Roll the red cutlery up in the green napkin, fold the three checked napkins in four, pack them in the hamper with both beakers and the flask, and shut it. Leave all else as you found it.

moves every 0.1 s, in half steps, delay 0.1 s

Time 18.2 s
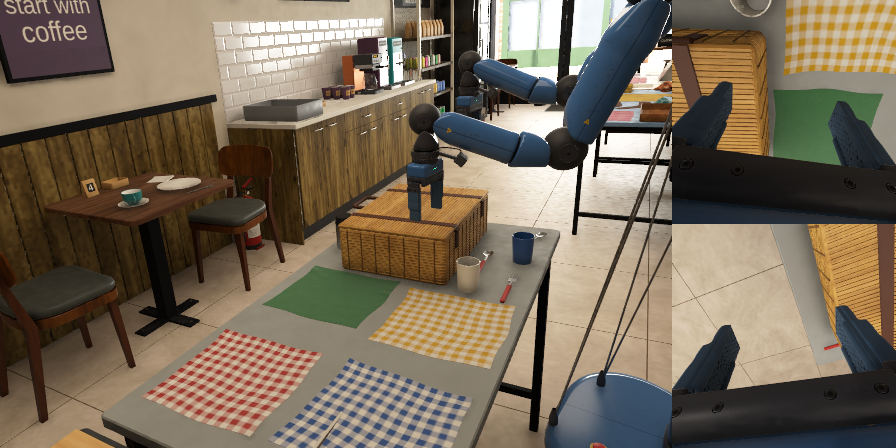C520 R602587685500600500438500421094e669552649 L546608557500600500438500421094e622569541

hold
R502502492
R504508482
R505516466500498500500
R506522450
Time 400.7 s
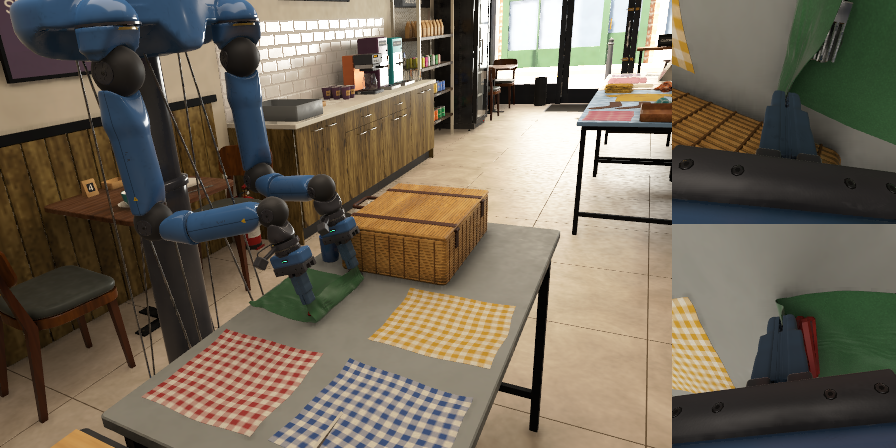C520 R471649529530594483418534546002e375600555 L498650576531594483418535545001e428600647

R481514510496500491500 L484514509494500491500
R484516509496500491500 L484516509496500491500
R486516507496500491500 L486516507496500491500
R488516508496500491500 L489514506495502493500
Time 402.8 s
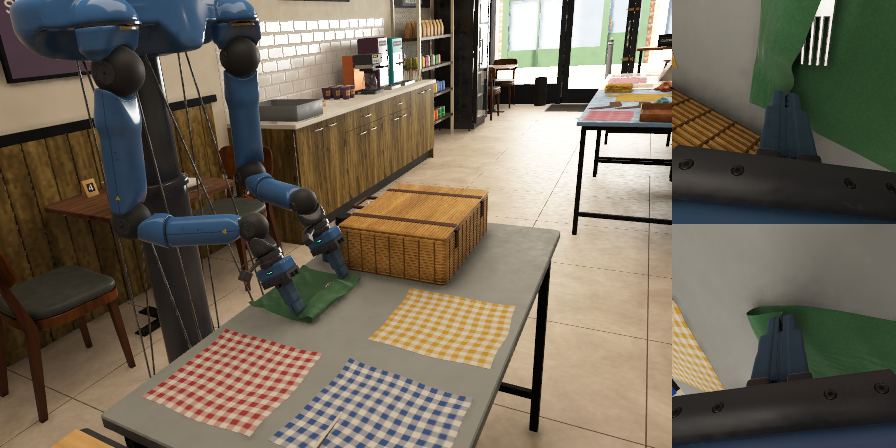C520 R463657532540588477423547543002e361599558 L492657580542588477423548543001e420600657

hold
hold
hold
hold
R500500500500500500514 L500500500500500500515
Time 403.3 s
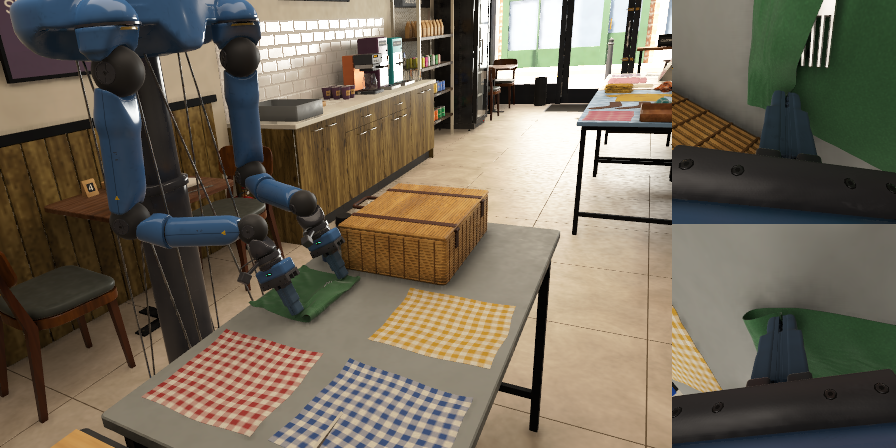C520 R463658533541588477423547543002e360599558 L491659580542588477423548543001e420600658

hold
hold
hold
hold
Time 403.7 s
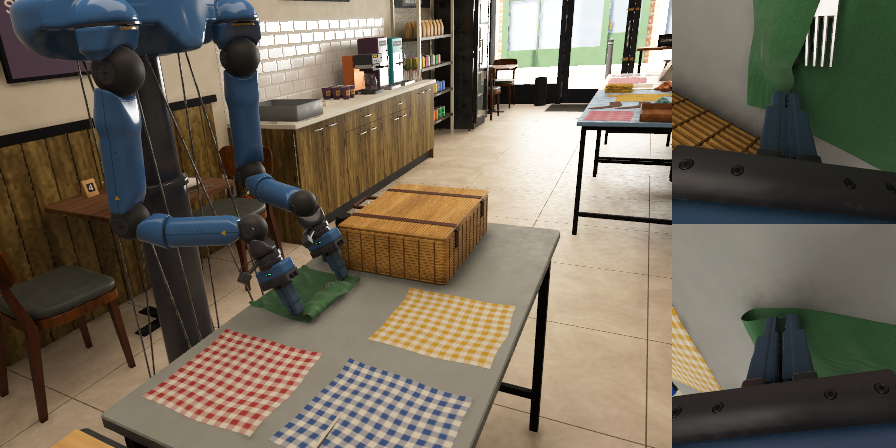C520 R463658533541588477423547543014e360599558 L491659580542588477423547543005e420600658

hold
R498496502 L496494501
R491486504 L491486504
R484478507500500500504 L486478509500500500503
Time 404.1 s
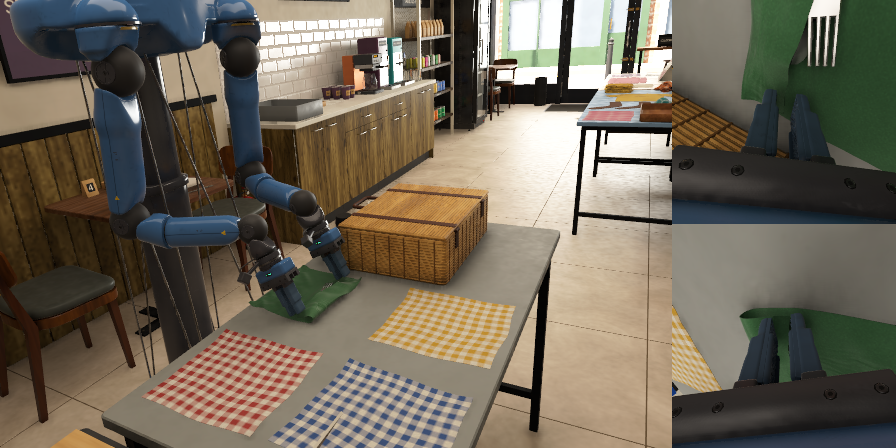C520 R463658533541588477423547543016e360599558 L491658580542588477423548543016e420600658

R479472512502500502500 L479472512502500502500
R474470517503500507507 L470472518505500507506
R464474523507500514500 L462476523507500514500
R458480526512500521511 L455482527510500521504
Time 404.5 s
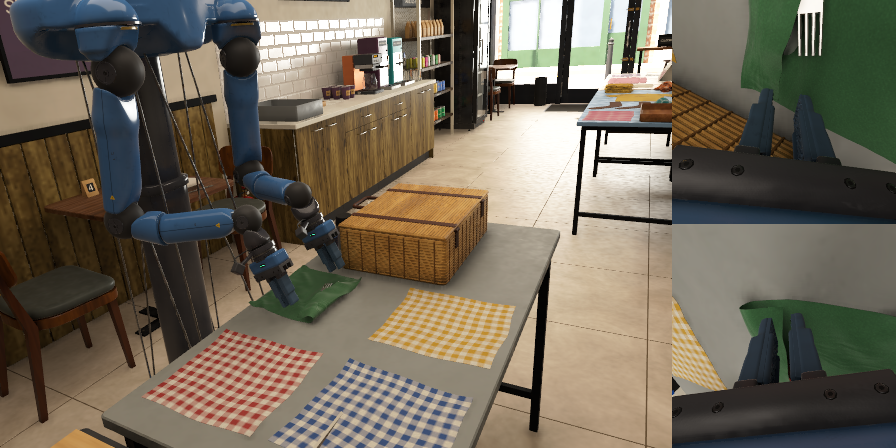C520 R458652536538590478422544544016e356598558 L486653583540589478422545543022e418599661

R455486527515500526500 L453486531513500525500
R455490527515500526503 L453490531517500526503
R455492527515500526500 L453492531517500528500
R456492525515500528503 L453492531515500528503
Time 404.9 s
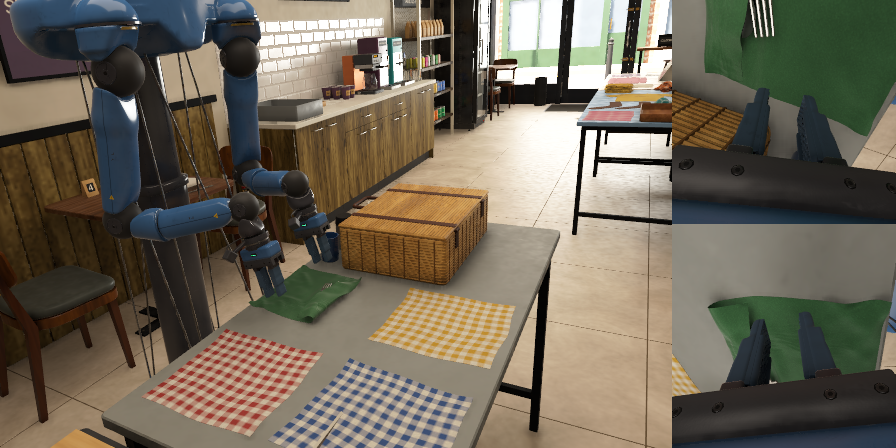C520 R448649542522597487416526547030e356598558 L476649589524596488416527547029e417599662

R460490524515500526500 L455492529513500525500
R467492522512500521500 L462492525512500521500
R474494515509500516500 L474494517509500516500
R484496509506500509500 L485496511506500509500
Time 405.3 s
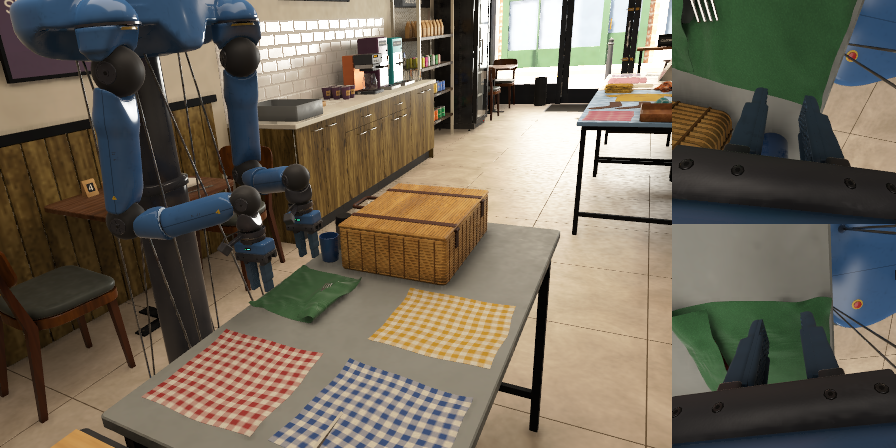C520 R439647547504600497413505549033e358599557 L466647596505600497413506549032e417599662

L495498505503500505500
hold
hold
hold
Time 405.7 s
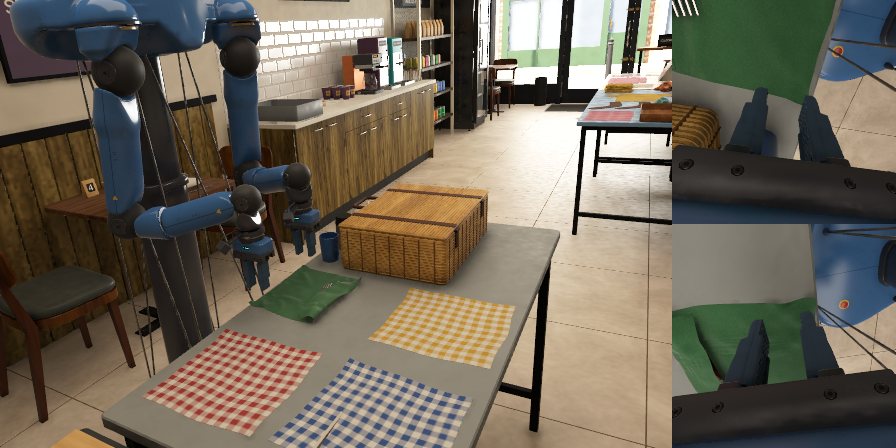C520 R437647548500600500413500549033e359599558 L464647597500600500413500549032e417599661

R499510506 L498510502
R498522510 L495522503
R495530513 L492532507
R495536515 L491536506
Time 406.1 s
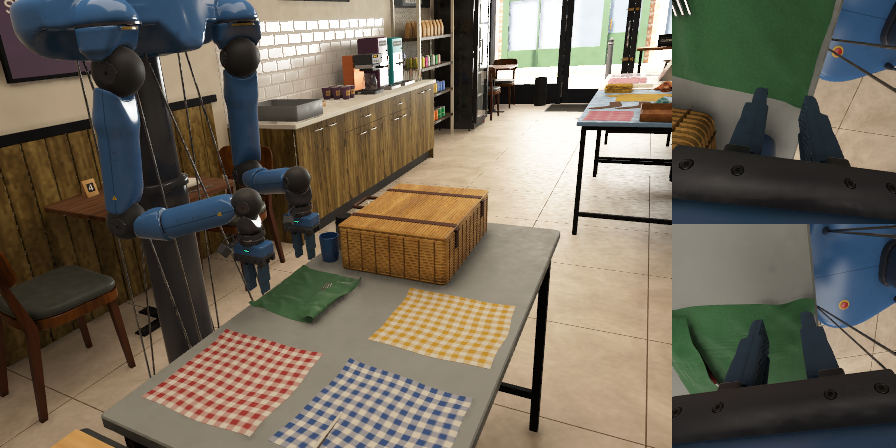C520 R437650549500600500413500549033e358599557 L464650597500600500413500549032e417599662

R495536515 L492536507
R496534511 L495534505
R498528508 L497528503
R499524504 L500522500
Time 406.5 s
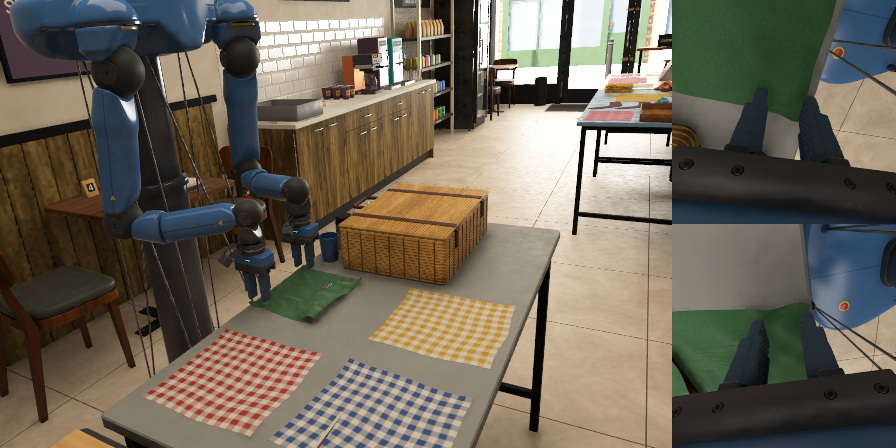C520 R436659553500600500413500549033e356598557 L462659599500600500413500549032e416599664

R500520500 L500518500
R500516500 L500516500
R500508500 L500510500
hold
